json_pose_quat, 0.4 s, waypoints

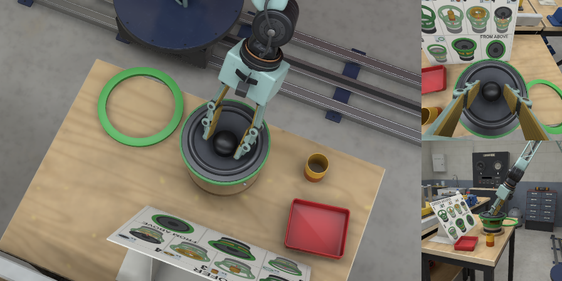R 738 488 147, 50 -9 -86, -19 -98 0, 74. Camera 1277 687 1661, -32 -14 -94, -39 92 0
{"arm": {"position": [0.738, 0.488, 0.147], "rotation": [0.024, 0.961, -0.093, 0.261], "gripper": 0.074}}

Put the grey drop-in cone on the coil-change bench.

{"arm": {"position": [0.738, 0.488, 0.146], "gripper": 0.018}}
